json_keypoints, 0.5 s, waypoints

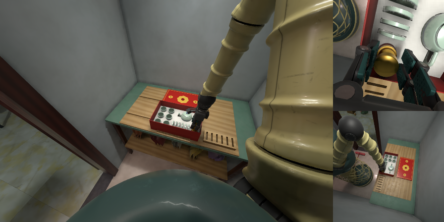R 512 -317 133, 4 6 -100, 85 -53 0, 44. Base. Head -14 47. Camera 127 -22 732, 67 -17 -73, -25 -97 0
{"arm": {"points": [507.6, -324.1, 252.9, 485.2, -300.1, 133.1, 539.2, -334.2, 133.2]}, "base": [0.0, 0.0, 0.000], "head": [-0.249, 0.813]}

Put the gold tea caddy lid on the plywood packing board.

{"arm": {"points": [516.9, -308.4, 278.4, 493.9, -294.1, 158.3, 540.1, -322.9, 158.4]}, "head": [-0.246, 0.813]}
